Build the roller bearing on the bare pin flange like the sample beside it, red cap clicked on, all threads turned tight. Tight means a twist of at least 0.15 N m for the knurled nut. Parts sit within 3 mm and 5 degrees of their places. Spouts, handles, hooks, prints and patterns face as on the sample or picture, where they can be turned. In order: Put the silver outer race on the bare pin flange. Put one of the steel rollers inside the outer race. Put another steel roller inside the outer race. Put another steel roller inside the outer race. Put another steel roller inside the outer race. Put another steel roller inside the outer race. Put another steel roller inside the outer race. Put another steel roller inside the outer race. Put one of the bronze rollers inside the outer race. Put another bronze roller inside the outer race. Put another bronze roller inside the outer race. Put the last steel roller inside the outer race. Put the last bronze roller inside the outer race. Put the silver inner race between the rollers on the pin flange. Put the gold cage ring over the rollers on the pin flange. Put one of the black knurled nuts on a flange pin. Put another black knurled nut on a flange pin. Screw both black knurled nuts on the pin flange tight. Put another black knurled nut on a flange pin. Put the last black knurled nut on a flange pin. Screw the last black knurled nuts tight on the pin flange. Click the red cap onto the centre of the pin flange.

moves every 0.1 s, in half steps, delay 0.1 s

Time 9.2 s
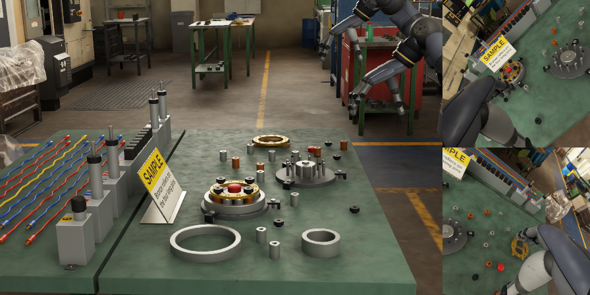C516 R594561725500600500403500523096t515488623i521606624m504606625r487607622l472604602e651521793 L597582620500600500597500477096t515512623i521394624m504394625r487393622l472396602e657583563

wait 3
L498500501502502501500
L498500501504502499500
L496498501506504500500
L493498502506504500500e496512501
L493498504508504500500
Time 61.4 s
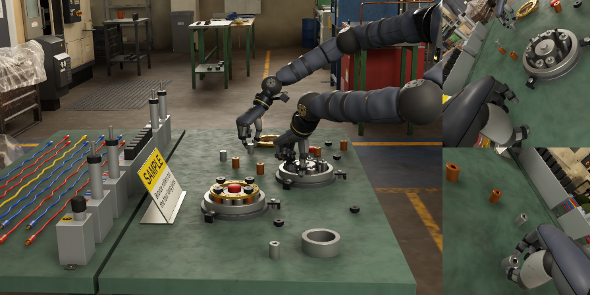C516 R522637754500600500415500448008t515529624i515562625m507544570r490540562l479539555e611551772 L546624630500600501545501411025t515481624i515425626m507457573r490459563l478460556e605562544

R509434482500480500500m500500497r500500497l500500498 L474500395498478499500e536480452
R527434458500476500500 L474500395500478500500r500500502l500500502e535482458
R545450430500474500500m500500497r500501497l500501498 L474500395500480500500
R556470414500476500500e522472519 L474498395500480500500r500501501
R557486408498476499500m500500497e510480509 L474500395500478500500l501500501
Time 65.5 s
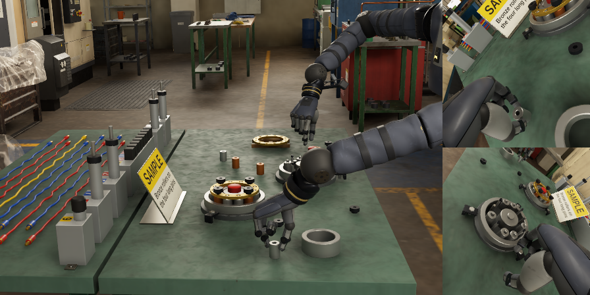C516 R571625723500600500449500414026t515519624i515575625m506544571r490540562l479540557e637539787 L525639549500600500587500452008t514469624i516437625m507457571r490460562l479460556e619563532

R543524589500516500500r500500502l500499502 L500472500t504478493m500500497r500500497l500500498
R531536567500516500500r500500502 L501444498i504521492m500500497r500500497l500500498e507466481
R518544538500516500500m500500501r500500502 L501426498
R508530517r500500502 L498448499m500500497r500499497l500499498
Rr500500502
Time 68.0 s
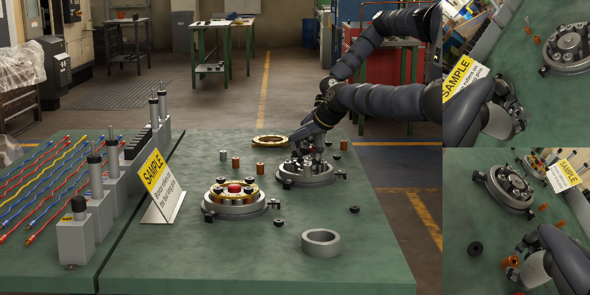C516 R579637739500600500437500422009t515529624i517561625m506544569r490540561l479540555e647540789 L556618631500600500574500432009t516470624i517437625m507455563r490457556l478458551e606563543

R495426488500470500500m500500497r500501497l500501498 L539498603502508501500
R481422465500464500500 L540500601500508500500
R465432440501464498500t504523493m500500497r500501498l500501498e448492493 L538500600500508500500
R452454420501464498500 L536502600500508500500
R444476411500462500500m500501497r500501498l500501498 L537504598500508500500e469518587
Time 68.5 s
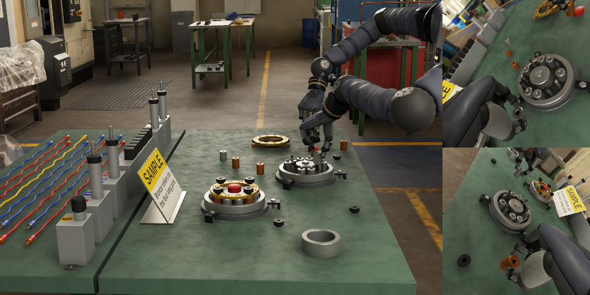C516 R573619729500600500463500407009t515529624i518561625m506544565r490541558l478541552e638538788 L567618659500600500568500427009t516470624i517437625m507455563r490457556l478458551e596570563

R444492405500462500500 L534512591500508500500t504478493e477518581
R444498405500464500500 L528518577500508500500e489520570
R446502406500464500500t504523492r499501499 L519512543e497512541
R447506408500464500500 L507502512
R457516423500464500500
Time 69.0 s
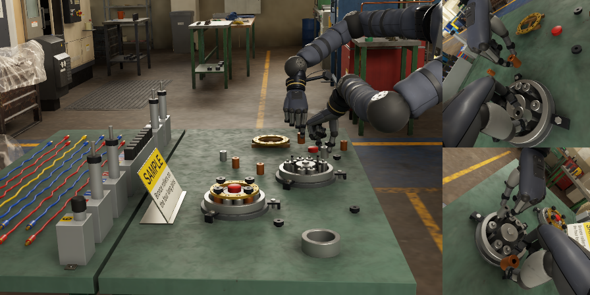C516 R558618703500600501498501400009t515529624i518561625m506545563r490542556l478542551e608541772 L574621678500600500564500423009t517470624i517437625m507455563r490457556l478458551e593574578

R468520443499468502500
R485514471498480501500
R498504493
hold
Rt504522492
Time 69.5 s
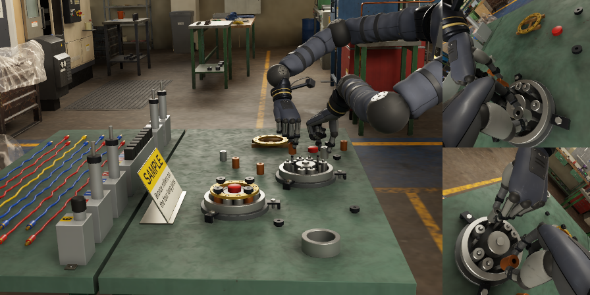C516 R552622693500600500517500401009t516529624i518562625m506545563r490543556l478542551e600545764 L574621678500600500564500423009t517470624i517437625m507455563r490457556l478458551e593574578

hold
hold
L501500498
L501500498
hold
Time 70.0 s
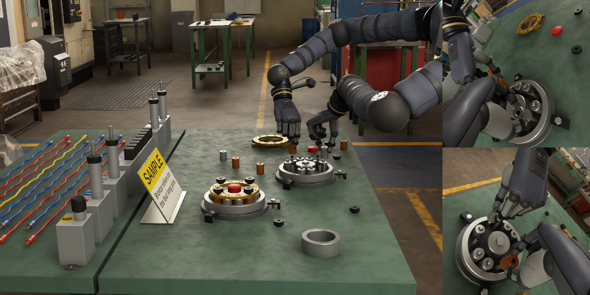C516 R552622693500600500517500401009t517529624i518562625m506545563r490543556l478542551e600545764 L574621678500600500564500423009t517470624i517437625m507455563r490457556l478458551e593574578

hold
hold
R496502499 L499510498
R494508498 L499520498
R499514498 L501524498
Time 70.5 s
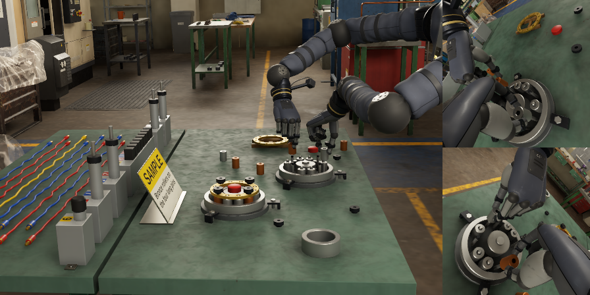C516 R551622693500600500517500401009t517529624i518562625m506545563r490543556l478542551e600546763 L574624678500600500564500423009t517470624i517437625m507455563r490457556l478458551e594575577

R500522500502500501500 L501524498
R502540501 L500530500
R502552501e495526488 L502538501
R502544501e496518491 L502536501
R501528498e498514493 L500526500
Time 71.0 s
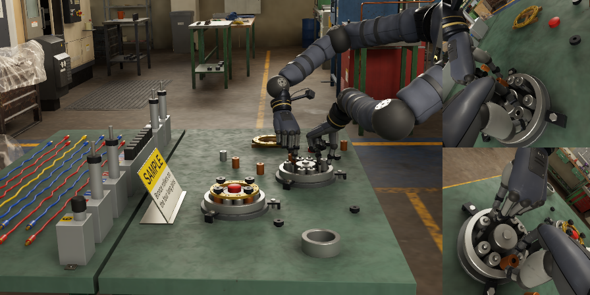C516 R552633693500600500517500401009t517529624i518562625m506545563r490543556l478542551e599551761 L574633678500600500564500423009t517470624i517437625m507455563r490457556l478458551e596579578

R501512498e497508495 L501512498
Re500498500
hold
R500500500
hold
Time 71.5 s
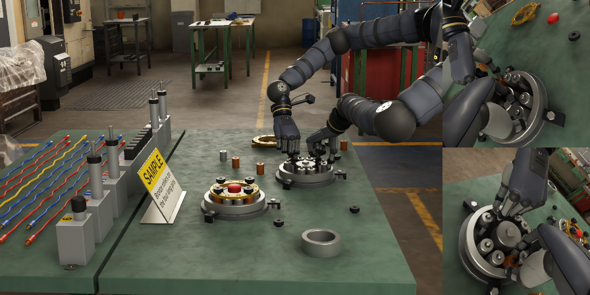C516 R551635693500600500517500401009t518529624i518562625m506545563r490543556l478542551e599551760 L574634678500600500564500423009t517469624i517437625m507455563r490457556l478458551e596580578

hold
R500498500t501511497i500489497 L500500500t501489497i501511497
R500490500t501500500i500499500 Lt500501500i500501500
R500468500t500498500i500501500 Lt500502500i500499500
R504448501500502500500t500497500i501502500 Lt500503500i500498500
R515450515500514500500t500497500i501503500 L502498499t500503500i500497500
